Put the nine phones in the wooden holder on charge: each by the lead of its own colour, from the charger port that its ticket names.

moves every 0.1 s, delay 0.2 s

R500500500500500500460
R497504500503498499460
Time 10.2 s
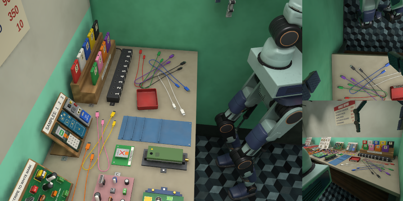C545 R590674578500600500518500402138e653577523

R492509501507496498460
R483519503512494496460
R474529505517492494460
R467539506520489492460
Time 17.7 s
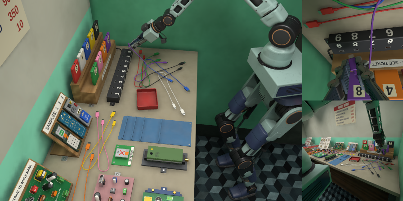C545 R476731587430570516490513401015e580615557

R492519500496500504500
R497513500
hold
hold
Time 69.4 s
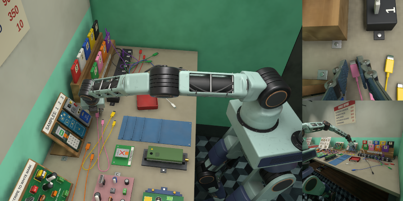C545 R439753485494589545599501513023e513649418

hold
hold
hold
hold
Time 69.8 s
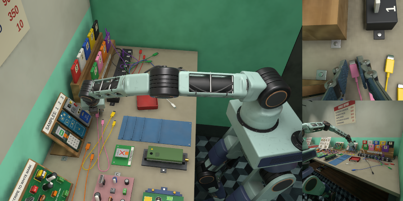C545 R439753485494589545599500513023e512649418

hold
R499500500500500500477
hold
hold
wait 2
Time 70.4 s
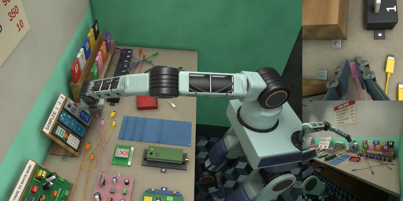C545 R439754485494589545599500513016e512650418

R501500501
R503499502500498500500
R505499503500496499500
R507499503500494499500
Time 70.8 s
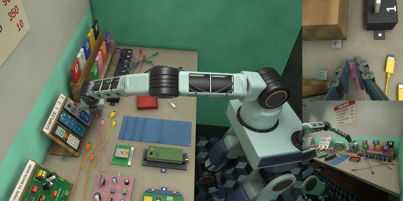C545 R439754485494589545599501513015e512650418

R506500502500494500500
R505500501500496500510
R503501501500498500500
hold
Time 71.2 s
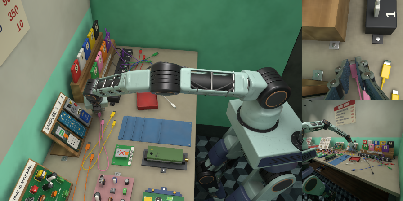C545 R442753486490589544598500521015e513645418

hold
hold
R500500498502500500500
R501500496505500501500
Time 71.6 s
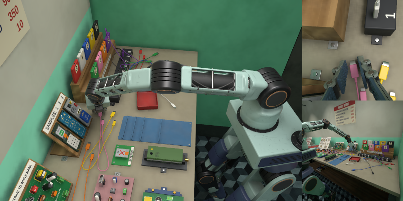C545 R442753486490589544597500523025e514644418

R501499493509500502500
R502499493511500503500
R502500491511500503500
R502500492511500503500
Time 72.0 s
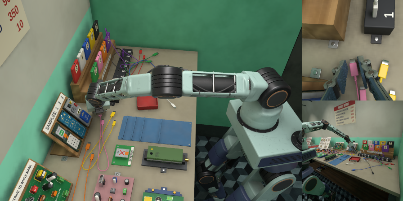C545 R443753485488586550597500523025e514646412

R501500495508500502500
hold
hold
hold
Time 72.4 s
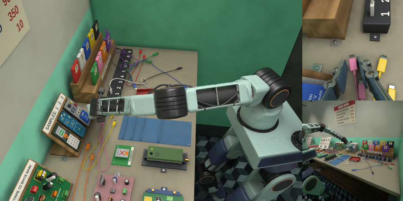C545 R444753482485577562597500523025e517653399

hold
R500502500
R500503500500500500475
hold
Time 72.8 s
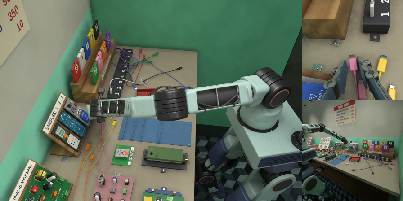C545 R443753482485577562597500523025e517653398

hold
hold
hold
hold
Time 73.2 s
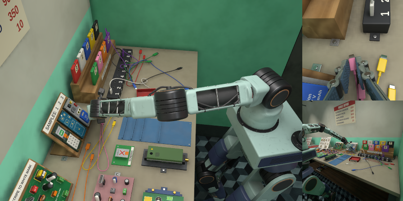C545 R444754482485577562597500523015e517653399

R499500500
R499496500
R500489500
R501481501
R500479501
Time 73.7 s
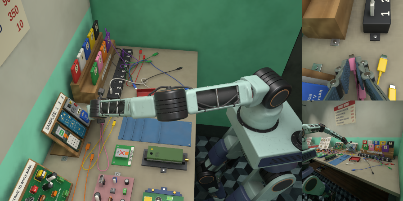C545 R443753482485577562597500523015e517653399

R500486501
hold
R500500500
hold
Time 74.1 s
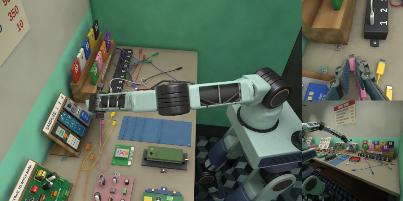C545 R443746482485577562597500523015e518647399

R500498500
R501489500499502502500
R504478500498504506500e508483492
R513470501497507516500
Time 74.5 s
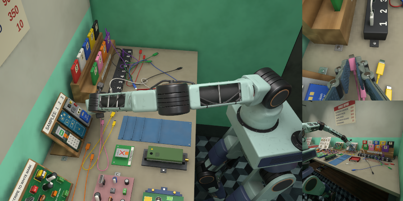C545 R443746482485577562597500523015e518647398

R523468503495511526500
R533470507493514533500
R539474513491516535500
R544480523487515535500
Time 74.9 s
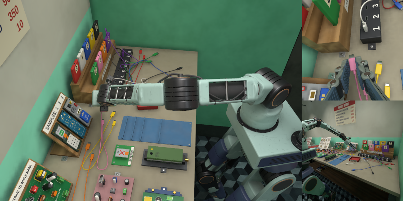C545 R447736482477576561597518515015e524635393

R544483531485512534500e515435577
R538487539483508529500e513449591
R529492541482504523500e509473582
R524497546480502520500e505490575
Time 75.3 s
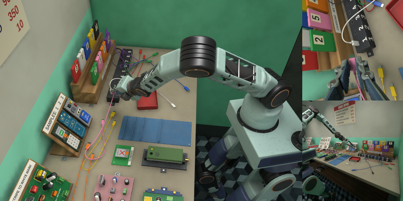C545 R467725491449564557571569485015e533610408

R522501552477502518500e501502570
R518504557474504516500e502510570
R511507559472505513500e509514573
R502508558469509512500e516515572
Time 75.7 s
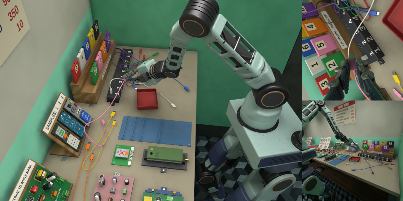C545 R478722510432559543544580460015e536604440

R493507556464514511500e519517566
R486508552462517509500
R480510545463519505500e521522551
R476512538465520504500e521525546
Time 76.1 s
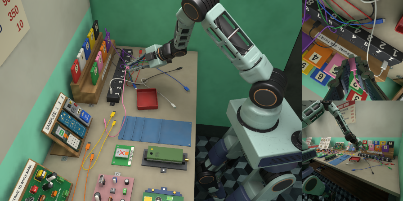C545 R479725535424560524521558422015e542610470

R477517530470518503500e509530535
R480523521478514502500e497533523
R486524510488508501500
R492521504495504501500
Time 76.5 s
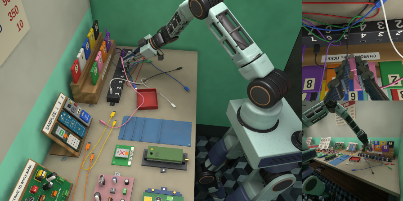C545 R470730551424564512494512401015e549621489

R497512501
hold
hold
hold
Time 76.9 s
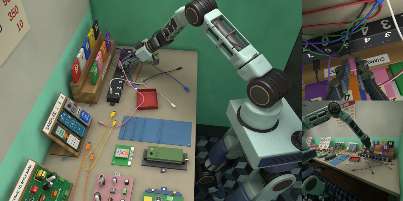C545 R466738554424564510486500401015e548630493

hold
hold
hold
hold
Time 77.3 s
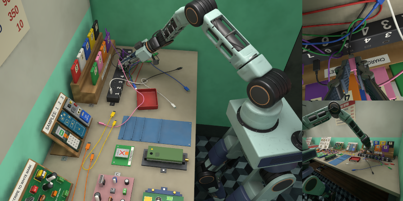C545 R466738554424564511486500401015e548630493

hold
R497504501500499502500
R495507502499498503500
R497508502499499503500
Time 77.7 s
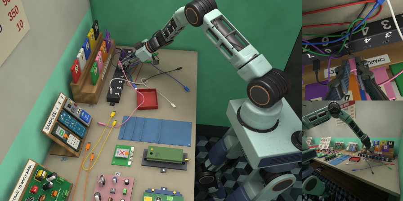C545 R466738554424564511486500401015e547630493

R499505500
R500504499
R500505500
R500507500
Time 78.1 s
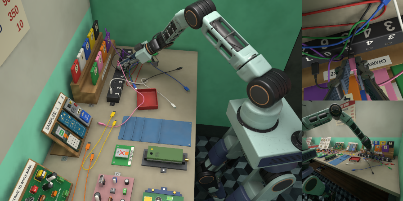C545 R465740555421561509488499401015e548634496

R501508500
R501510500
R501513500
R501515500
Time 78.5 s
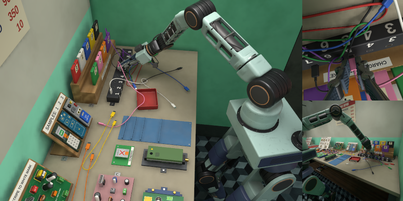C545 R465742555421561509488499401015e548635496

R501517500
R501518499
R501519499499500496500
hold
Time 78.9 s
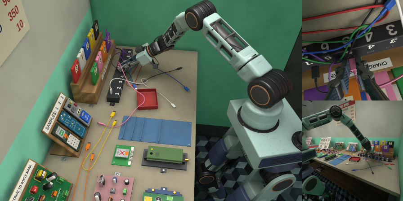C545 R465743555420559509488499401015e548637497

hold
R501511499
R501507499
R501503499
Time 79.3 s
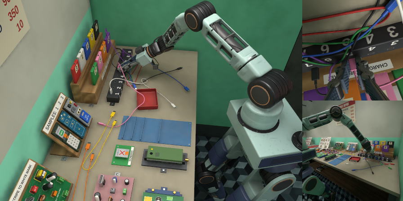C545 R465744555420559509488500401015e548637497

R500500499
R500499500
hold
R501498499
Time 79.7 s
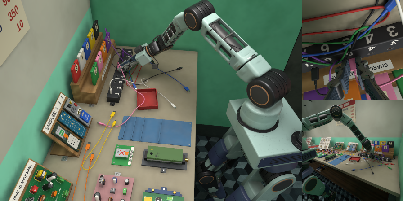C545 R464744555421561509488499401015e547636496

hold
hold
R500499500500500500500
hold
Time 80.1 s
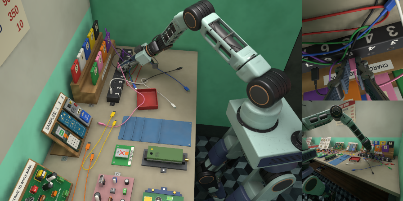C545 R464744555422562509488499401015e547636496

hold
hold
R501499500500500500510
hold
hold
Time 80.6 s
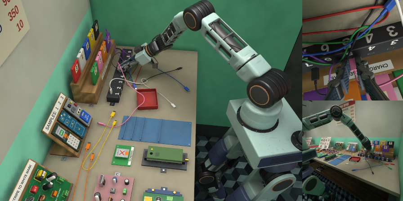C545 R464744555422562509488499401015e547636496

R500501500
R502498499
R510490498501499501500
R519480495505495501500
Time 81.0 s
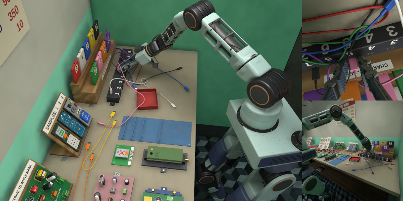C545 R465743555422562509488499401025e547636496

R528474488514489501500
R531472479523483502500e512466488
R529476470530478504500e508470486
R524481463534476505500e506478488
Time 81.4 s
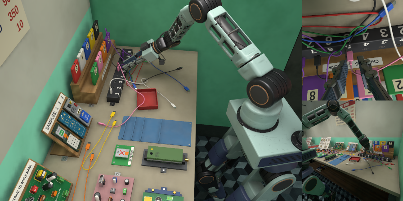C545 R472736552421560509495509401025e551627494

R520488459537476505500e502484488
R517494454540476505500
R512501448542477503500
R506508445542479501500
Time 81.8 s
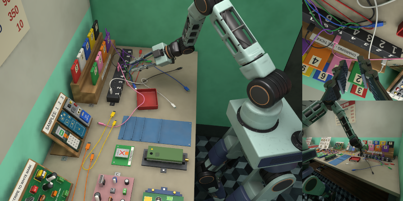C545 R484727535413549510526562426025e554616488

R500515442541481498500
R494520443540482495500
R486521444539483491500
R480520446538483488500
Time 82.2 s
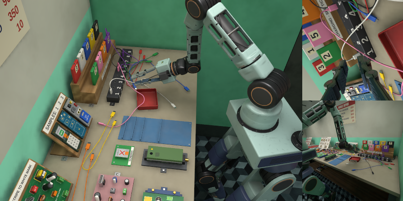C545 R486731511411543512541590484025e546616481

R473515448537482486500
R467511452535481483500
R460507455534479481500
R457503458532478479500
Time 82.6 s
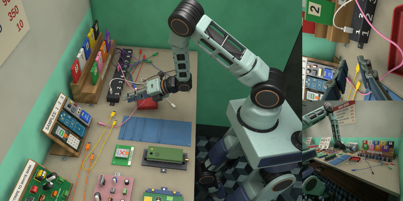C545 R476739488416552516554572544025e530618459

R455502462530477478500
R457502467527478479500
R466508474521480482500
R476513482515485487500
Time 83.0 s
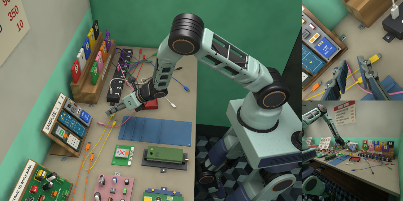C545 R457741471430569518546525585025e527614429

R487518492509491493500
R495519497504495497500
R499512500
hold
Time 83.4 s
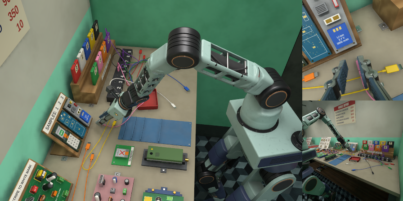C545 R448747465439577519530500595025e525618419

hold
hold
R498504501500500500507
R496507502
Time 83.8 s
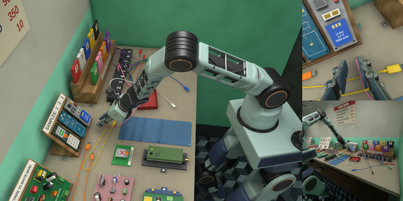C545 R448749465439577519529500596025e523621418

R497507500
R498504498
R498502495
R498501494
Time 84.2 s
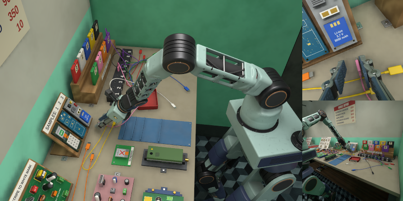C545 R447751465439577519529500596032e522623418

R499500494
R499499495
R499499497
R500499499500500501496
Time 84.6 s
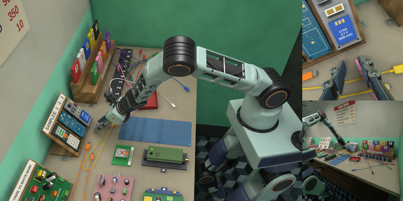C545 R446751463439577519529500596032e522624417

R503498503
R506497506500500500500
R505497507
R503498505
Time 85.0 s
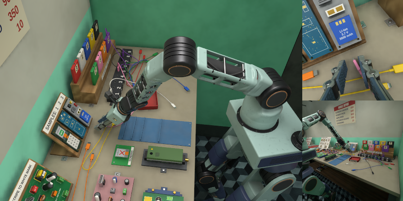C545 R447751463438576519529500596028e522623416

R501499503
hold
R500500500
hold
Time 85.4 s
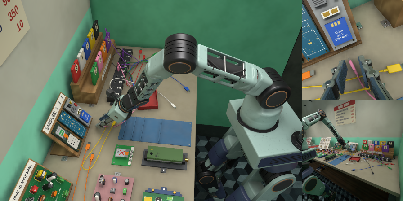C545 R448750465438576519529500596028e523622417

R500500499500499500486
R498499500500493500500e500496517
R496498500500487500472
R495497501500484499500
R495498500500483499500
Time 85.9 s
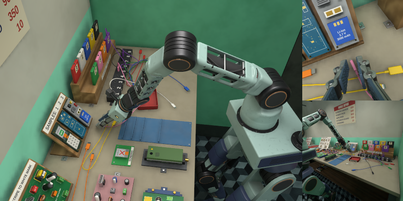C545 R447750465437576515523500597014e523621420

R496499500499488500500
R499502500
R500503499
R500505500
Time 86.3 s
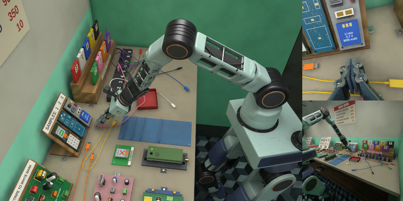C545 R446749465436577502504500600000e523620432

R500505501
R500505500
R501504500
R500500500
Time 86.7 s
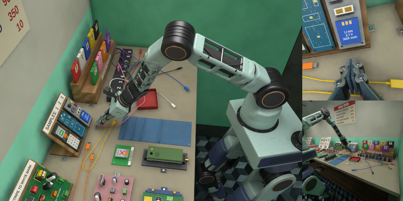C545 R445751465436577502504500600000e522621432

hold
hold
hold
hold
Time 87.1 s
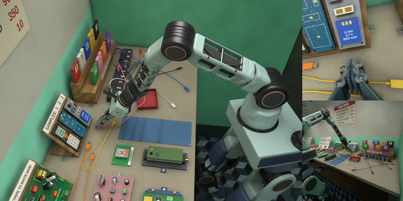C545 R445751465436577502504500600000e522621432

hold
R501500498
R500500496501500500500
R500501494
R500502494
R500502494
R500504493
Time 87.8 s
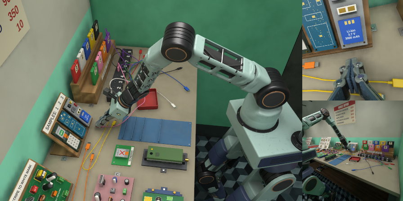C545 R445751463436577503504499600000e522621431

R500505493
hold
R500503499
R500499502500500499527
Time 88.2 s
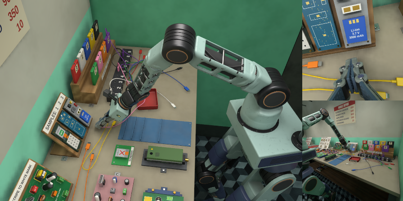C545 R446750461435576503504499600000e522621428

R504498505
R507498505
R506498503
hold
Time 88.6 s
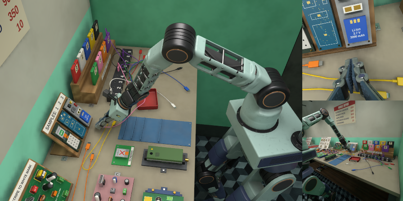C545 R446750461436577503503499600005e523621429

hold
hold
R499501501499498500490
R499502503499495501500
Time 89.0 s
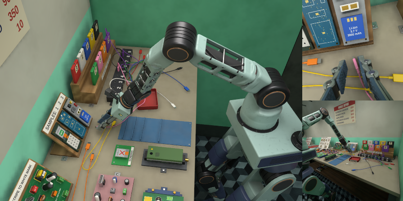C545 R448750462436577503503499600027e523620429

R498503504499493501500
R498504504500492500500
R499505502
R500506501500498500500
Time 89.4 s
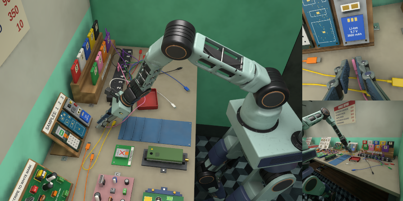C545 R447750463435576497496500600017e522621433

R500505499
R500505500
R500505500
R500506500
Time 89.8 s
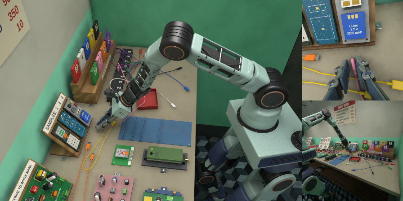C545 R447753464436576495492500600017e521623435

R500500500
hold
hold
hold
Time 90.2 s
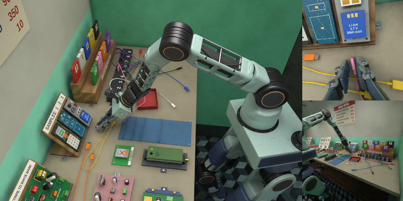C545 R447753464435576495492500600017e521624435

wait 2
R500501501
R500502501500501499483
R500503500
hold
R501502501500500500500
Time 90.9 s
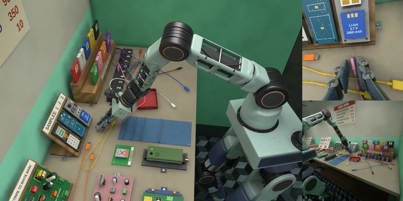C545 R447753464436577495493500600016e521624435

hold
hold
R500501501
R500496501
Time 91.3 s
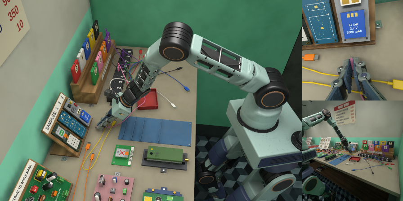C545 R447753463436577495493501600006e521624435

R501490501
R500482500
R500479500
R500486500
